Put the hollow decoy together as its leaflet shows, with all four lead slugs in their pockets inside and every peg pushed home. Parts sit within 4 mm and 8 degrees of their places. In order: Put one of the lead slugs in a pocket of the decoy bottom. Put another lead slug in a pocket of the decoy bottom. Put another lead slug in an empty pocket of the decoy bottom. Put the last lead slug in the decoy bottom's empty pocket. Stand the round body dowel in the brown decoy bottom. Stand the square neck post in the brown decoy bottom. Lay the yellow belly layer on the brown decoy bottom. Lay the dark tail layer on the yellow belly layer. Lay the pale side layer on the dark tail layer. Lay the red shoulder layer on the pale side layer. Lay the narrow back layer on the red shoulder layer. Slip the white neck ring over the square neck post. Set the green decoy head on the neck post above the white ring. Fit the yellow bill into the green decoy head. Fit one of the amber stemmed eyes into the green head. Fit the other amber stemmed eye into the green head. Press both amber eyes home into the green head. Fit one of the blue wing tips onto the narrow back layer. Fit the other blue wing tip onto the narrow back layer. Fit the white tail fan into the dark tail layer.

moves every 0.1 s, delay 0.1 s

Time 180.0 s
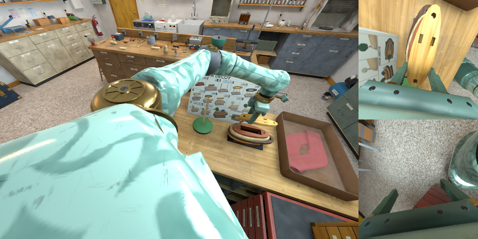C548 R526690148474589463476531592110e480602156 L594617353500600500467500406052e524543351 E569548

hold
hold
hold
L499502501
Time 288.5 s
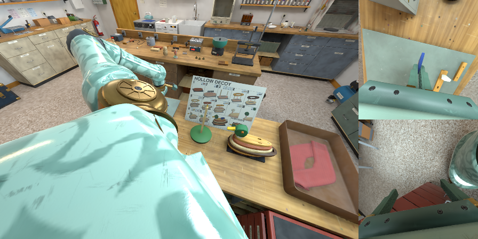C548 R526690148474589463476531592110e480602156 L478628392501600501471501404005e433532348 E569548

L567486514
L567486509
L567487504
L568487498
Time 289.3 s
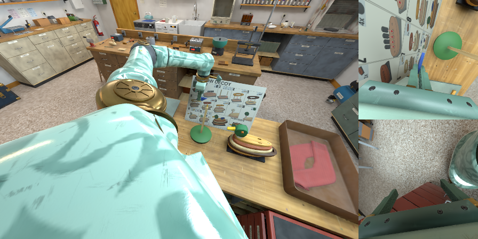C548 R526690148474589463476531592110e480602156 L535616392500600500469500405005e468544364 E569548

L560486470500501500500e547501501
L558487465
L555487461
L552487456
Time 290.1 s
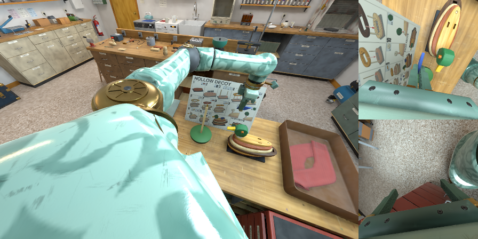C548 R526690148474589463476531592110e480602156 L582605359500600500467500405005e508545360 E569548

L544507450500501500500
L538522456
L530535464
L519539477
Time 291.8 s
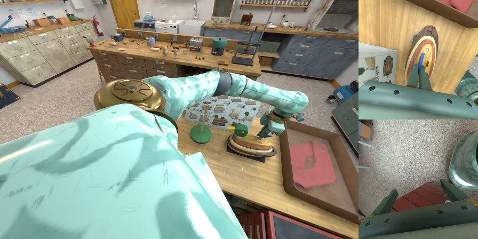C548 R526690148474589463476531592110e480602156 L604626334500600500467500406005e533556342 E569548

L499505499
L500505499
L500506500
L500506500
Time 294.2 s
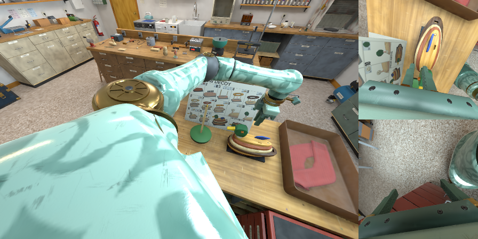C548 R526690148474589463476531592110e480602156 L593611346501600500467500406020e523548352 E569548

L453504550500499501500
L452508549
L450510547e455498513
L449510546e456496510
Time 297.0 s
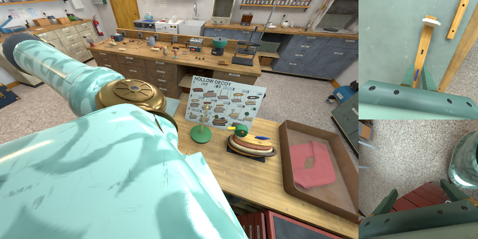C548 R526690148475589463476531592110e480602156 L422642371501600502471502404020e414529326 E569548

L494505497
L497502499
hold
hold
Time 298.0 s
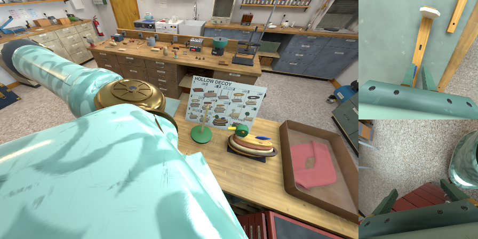C548 R526690148474589463476531592110e480602156 L419643370500600502471502404020e412531325 E569548

B479518500
B480517500
B484513500
B491508500
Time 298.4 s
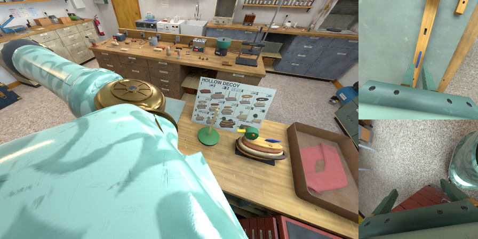C548 R527690148475589463476531592110e482602156 L420644370501600501471502404020e414531324 E569548

hold
hold
hold
hold
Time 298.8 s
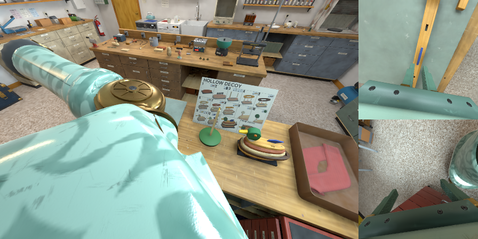C548 R526690148474589463476531592110e480602156 L419643370500600502471502404020e412532324 E569548

hold
hold
hold
L502504500499500500500
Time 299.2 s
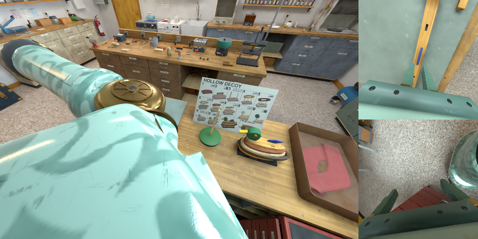C548 R526690148475589463476531592110e480602156 L419643370500600502471502404020e412531325 E569548

L503509500
L502509500
L501505500
L500502500
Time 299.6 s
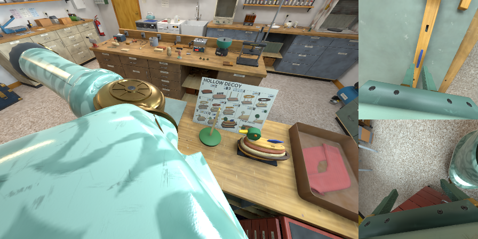C548 R526690148474589463476531592110e480602156 L420647370501600501471501404020e413534326 E569548

hold
hold
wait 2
L501505500499501501500
L501511500
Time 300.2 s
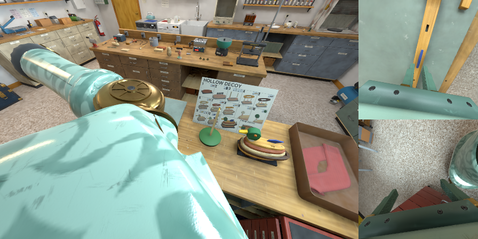C548 R526690148474589463476531592110e480602156 L420647370500600501471501404020e413534326 E569548

L501515500
L500516500
L500511499
L500505500
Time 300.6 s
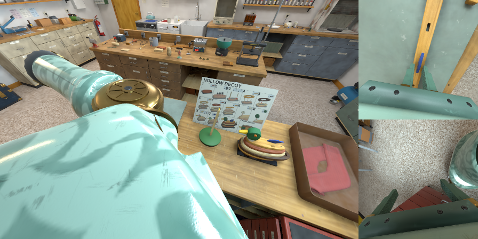C548 R526690148474589463476531592110e480602156 L420653370500600500471500404020e414539329 E569548

hold
hold
L500500499500500500480
hold
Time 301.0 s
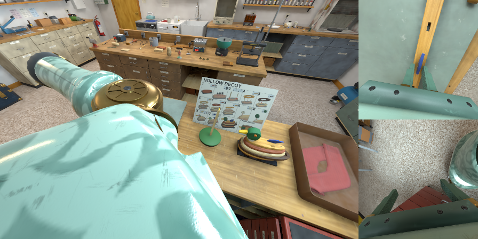C548 R526690148474589463476531592110e480602156 L420654370500600500471500404020e415540329 E569548

hold
hold
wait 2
L500492500
L501484500
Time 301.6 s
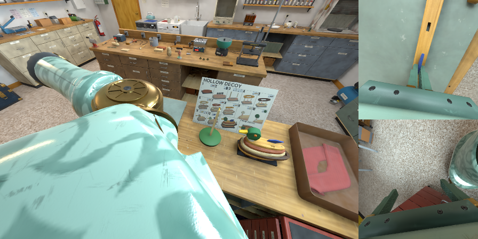C548 R526690148474589463476531592110e480602156 L421654370500600500471500404005e415540329 E569548

L507471503
L517462507
L534464513
L550472519
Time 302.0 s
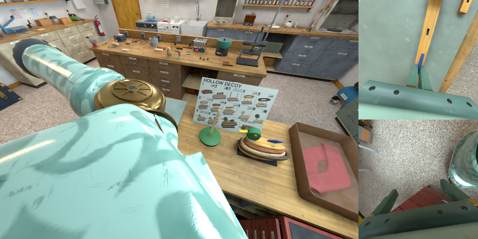C548 R527690148475589463476531592110e481602156 L424643372499600500471500404005e415530328 E569548

L559481523e521489525
L562487524e523498527
L563490523500501500500e525504528
L562490522e526506527
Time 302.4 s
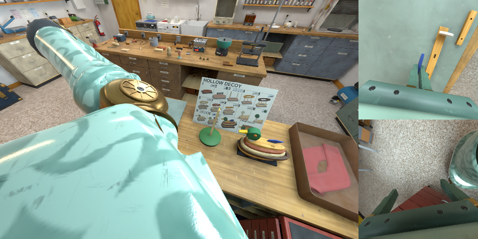C548 R526690148474589463476531592110e480602156 L447634381499600500471499404005e423525338 E569548

L563490521e526509525
L564490519e527512524
L564489515e527515522
L564489512
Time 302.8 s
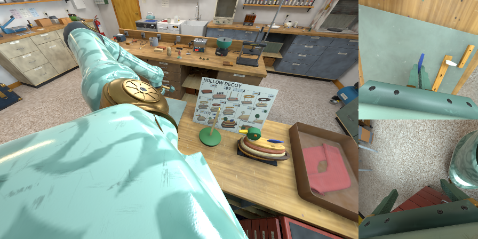C548 R526690148474589463476531592110e480602156 L474629389499600499470499405005e435528349 E569548

L565489509
L565488505
L566488500501501499500
L565488496
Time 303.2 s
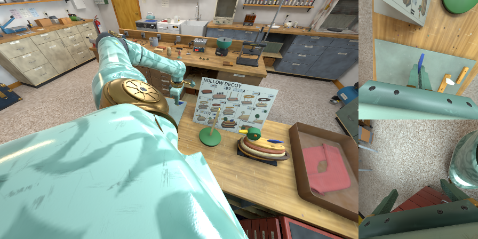C548 R526690148474589463476531592110e480602156 L502624393499600499470499405005e449536358 E569548

L565488492
L564488488
L563488483500501500500
L562488479
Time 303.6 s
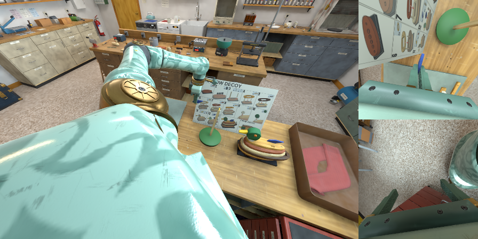C548 R526690148474589463476531592110e480602156 L530619390500600500469500405005e466544363 E569548

L560487474e547508502
L559487471e548504499
L557488467e548503496
L554489464
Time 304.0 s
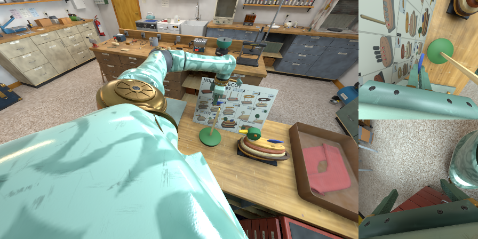C548 R526690148474589463476531592110e480602156 L556614380499600500468500405005e486548364 E569548

L552488461
L551488458
L549489455500501499500
L546490453
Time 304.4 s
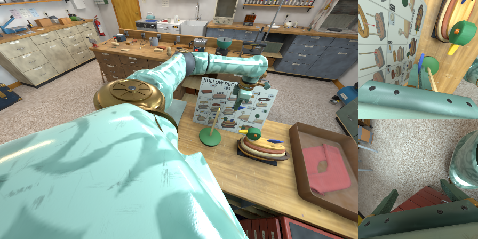C548 R526690148474589463476531592110e480602156 L578609363499600500468500405005e507549360 E569548

L545491452
L544494451
L543503451500501500500
L541512453
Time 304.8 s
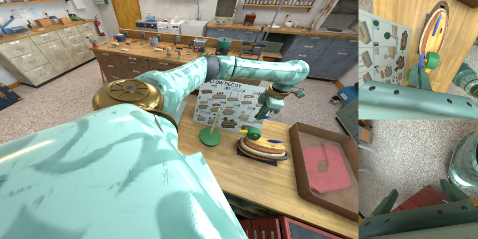C548 R526690148474589463476531592110e480602156 L598605343500600500467500405005e526548350 E569548

L535525460
L527536468
L516538481
L508533491
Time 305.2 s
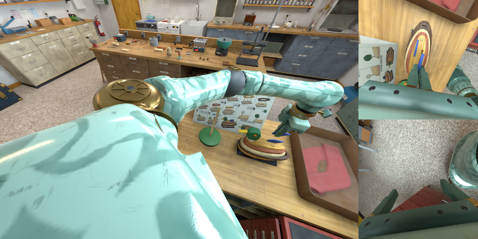C548 R526690148474589463476531592110e480602156 L613615325499600500467500406005e542553333 E569548

L502524498
L500516500
L500509500
L500504500
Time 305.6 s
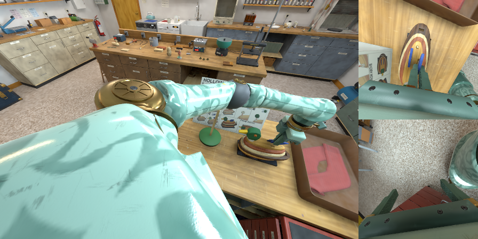C548 R526690148474589463476531592110e480602156 L615626322500600500467500406005e544559327 E569548

hold
hold
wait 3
L500501500
L500502500
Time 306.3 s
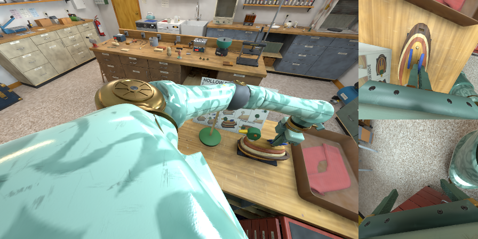C548 R526690148474589463476531592110e480602156 L615627323500600500467500406005e544559327 E569548

L500504500
L500505500501500500500
L500506500
L500506500
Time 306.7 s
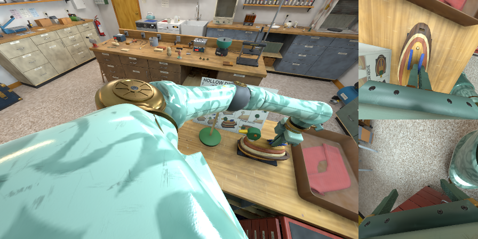C548 R526690148474589463476531592110e480602156 L616628323500600501467500406005e545560326 E569548

L499505500
L499505500
L500505500
L500503500
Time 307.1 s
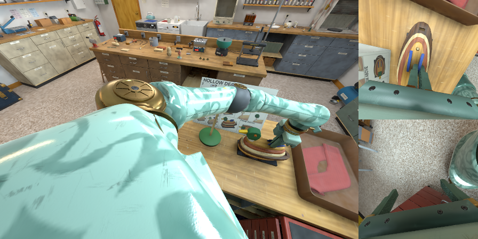C548 R526690148474589463476531592110e480602156 L616631323500600501467501406005e545561325 E569548

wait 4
L500500500
hold
hold
hold
L500500500500500500510
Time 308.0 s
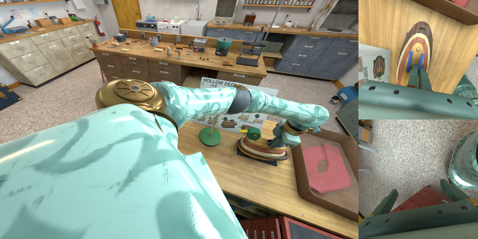C548 R526690148474589463476531592110e480602156 L616631323500600501467501406005e545562325 E569548

L500500500500500500508
hold
hold
L500497500
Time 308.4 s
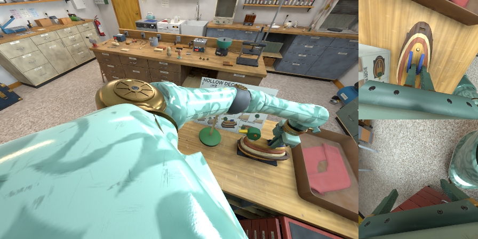C548 R526690148474589463476531592110e480602156 L616632323500600501467501406013e545562325 E569548

L500490500
L499479501
L497465504500501500500
L491457512500503500507
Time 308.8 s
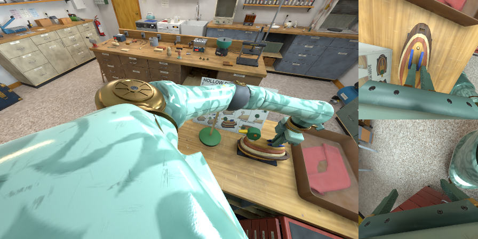C548 R526690148474589463476531592110e480602156 L615625323500600501466501406013e544560327 E569548

L480459528500507500500
L470470543499512500500
L464485552499515501500
L461496554500516501500
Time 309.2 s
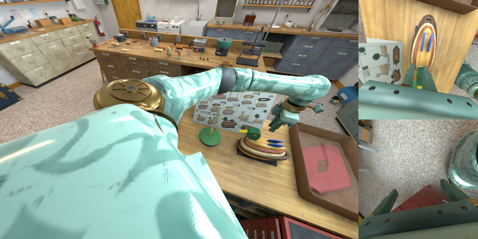C548 R526690148474589463476531592110e480602156 L606611336500600501454501411020e536553340 E569548

L460504554500516500500
L459507552500516500500
L458508550500516500500
L455508547500516500500e459499520
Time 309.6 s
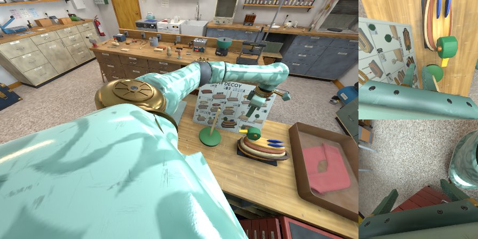C548 R526690148474589463476531592110e480602156 L589612359501600501435501424020e519554353 E569548

L452509543500515500500
L449510539500515500500
L446510534500516500500
L443509529500516500500
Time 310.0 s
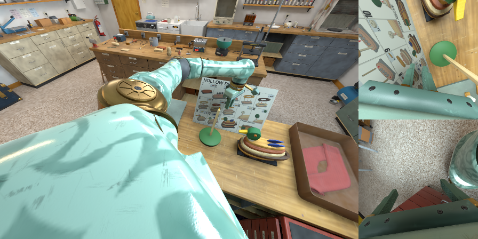C548 R526690148474589463476531592110e480602156 L568617377501600500419501441020e500554361 E569548

L440509523500516501500
L438510516500516501500
L436510509500516500500
L435510503500516500500
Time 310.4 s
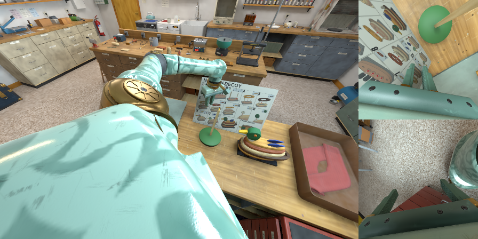C548 R526690148474589463476531592110e480602156 L542621386501600500407501462020e477551364 E569548

L435509496500516500500
L436509489499516500500
L437509484499516500500
L438509479499516500500e463469483
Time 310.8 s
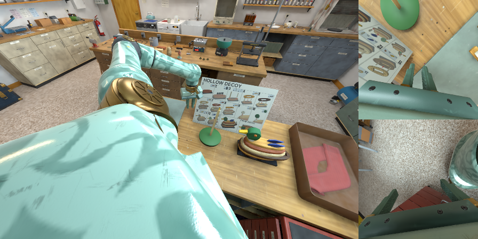C548 R526690148475589463476531592110e480602156 L515625384502600500401502485020e456539361 E569548

L438508475499516501500e466471481
L439508472499516501500e469472479
L440508470499517500500e473473478
L443509469499516500500e476477478
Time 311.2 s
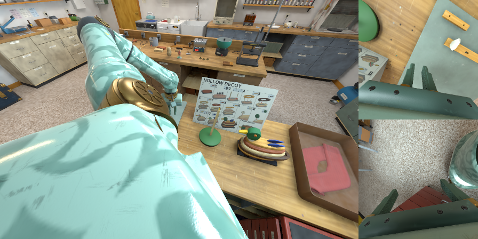C548 R526690148475589463476531592110e480602156 L488629373501600500400501509020e441525353 E569548

L447511471500514500500e481483481
L454516474500512500500e487491487
L467519481499507500500e494500495
L480519489499503501500e500507502
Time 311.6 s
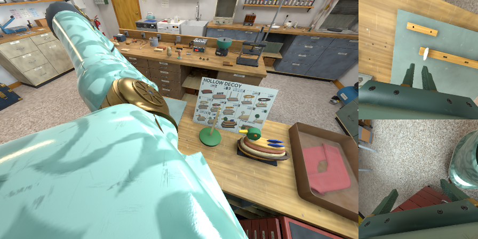C548 R526690148475589463476531592110e480602156 L467635361502600499404502529020e433518345 E569548

L490516495
L496512498
L499506499500500500500
L500502500
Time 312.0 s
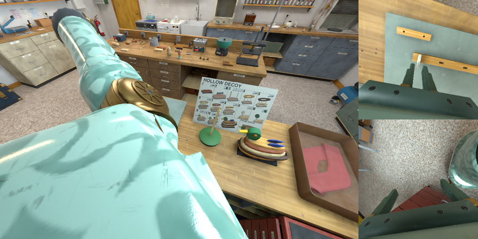C548 R526690148474589463476531592110e480602156 L463641359501600499405501530020e433521346 E569548

hold
hold
L500500500
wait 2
L500506500501499500500
L500512499502498500500
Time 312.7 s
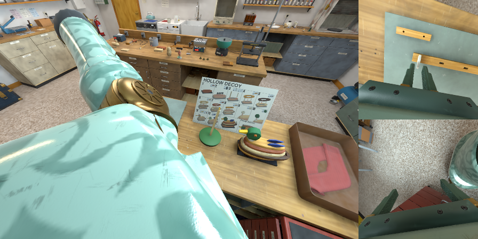C548 R526690148474589463476531592110e480602156 L463642359501600499405501530020e433521347 E569548

L500516499
L500517499
L500513500
L500506500
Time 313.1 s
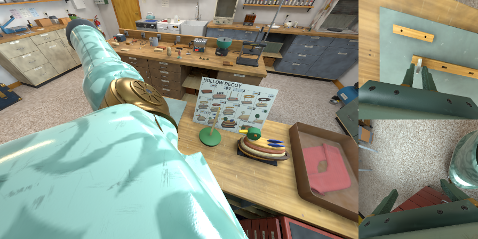C548 R526690148474589463476531592110e480602156 L463649359501600500404501528020e435526349 E569548

hold
L500500500
hold
L500500500500500500480
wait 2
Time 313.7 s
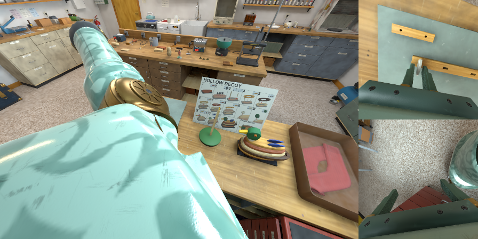C548 R526690148474589463476531592110e480602156 L463650359501600500404501529020e436528350 E569548

hold
hold
hold
hold
hold
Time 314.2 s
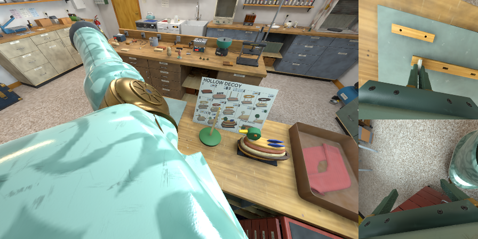C548 R526690148474589463476531592110e480602156 L463650359501600500404501529005e436528350 E569548

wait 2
L500492500
L502483500
L513473503500497500500e491485490
L525467508500493500500e493487491
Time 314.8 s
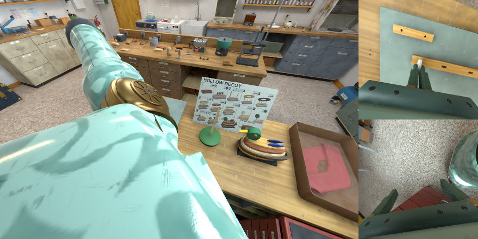C548 R526690148475589463476531592110e480602156 L463647359501600500404501529005e435525349 E569548

L541467513500490500500e501493499
L553470517500488500500e510502508
L559473518499486500500e516510514
L560474519500486500500e518515516
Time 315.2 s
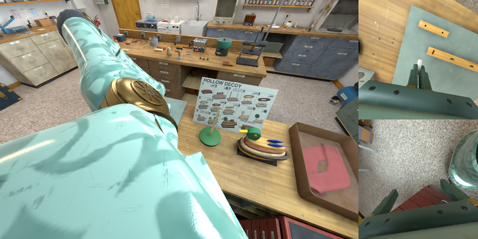C548 R526690148474589463476531592110e480602156 L479633364501600501401501515005e435522348 E569548

L560474519500486500500
L560474518500486500500
L559474518500486500500
L558475518500487500500
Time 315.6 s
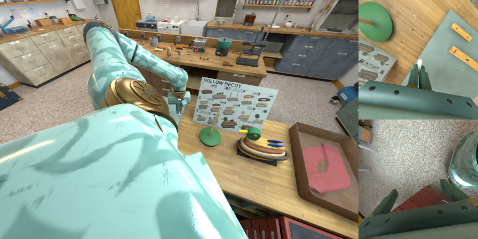C548 R526690148475589463476531592110e480602156 L504622372500600500400500494005e444529356 E569548

L555476517500487500500
L551478516500488500500
L543483513501491500500
L533489510501494500500
